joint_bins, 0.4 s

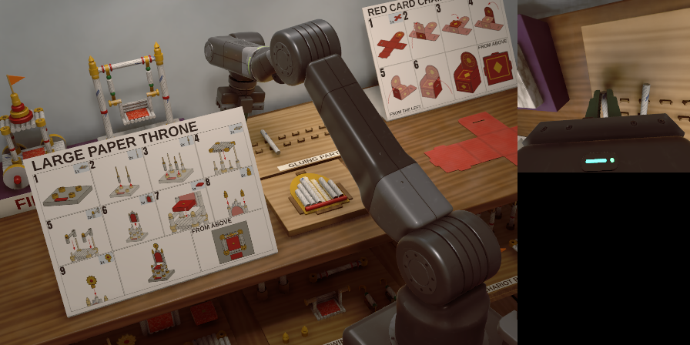R joints -1 67 33 12 78 9, 789 -6 823, 3 21 -98, -17 -96 -21, 11. Torso joints 370. Base. Camera -441 573 1628, 73 -38 -56, -50 -86 -8

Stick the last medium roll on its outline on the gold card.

128 89 191 117 105 126 19 128 128 128 128
